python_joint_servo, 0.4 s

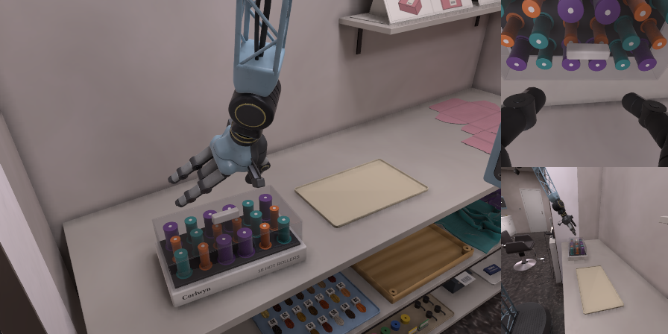R joints -55 56 -24 114 -2 -8 -34, 662 330 257, 48 0 -88, 13 99 8, 84, tips 0 -55 176, 30 125 157, 0 53 178, -30 125 157. Torso joints 875. Camera -17 663 750, 74 -43 -52, -53 -85 -5
arm.servo_j([-0.962, 0.971, -0.422, 1.990, -0.042, -0.147, -0.598])
arm.gripper.move(0.084)
arm.move_thumb(0.000, -0.055, 0.176)
arm.move_index(0.030, 0.125, 0.157)
arm.move_middle(0.000, 0.053, 0.178)
arm.move_ring(-0.030, 0.125, 0.157)
torso.move(0.875)

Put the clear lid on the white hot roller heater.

finish()
